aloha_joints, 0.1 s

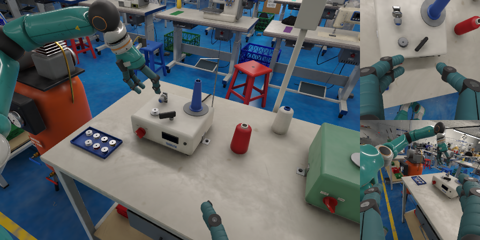R joints 67 29 11 114 116 -87 55, 398 -54 1125, -25 96 -7, 95 26 19, 126, tips 0 -75 146, 12 74 147, -12 74 147. L joints 80 116 -33 110 -75 83 -23, 469 439 1068, 39 5 -92, 60 -77 22, 56, tips 0 37 145, 12 -35 146, -12 -35 146. Torso joints 387. Camera 378 -165 1419, 25 75 -62, 95 -30 2
[1.398, 2.029, -0.570, 1.914, -1.308, 1.455, -0.406, 0.44, 0.000, 0.037, 0.145, 0.012, -0.035, 0.146, -0.012, -0.035, 0.146, 1.176, 0.505, 0.194, 1.996, 2.031, -1.526, 0.955, 1.00, 0.000, -0.075, 0.146, 0.012, 0.074, 0.147, -0.012, 0.074, 0.147, 0.387]

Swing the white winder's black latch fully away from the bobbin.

[1.375, 1.912, -0.540, 1.865, -1.431, 1.517, -0.238, 0.45, 0.000, 0.038, 0.145, 0.012, -0.036, 0.146, -0.012, -0.036, 0.146, 1.176, 0.505, 0.195, 1.996, 2.031, -1.526, 0.955, 1.00, 0.000, -0.075, 0.146, 0.012, 0.074, 0.147, -0.012, 0.074, 0.147, 0.387]
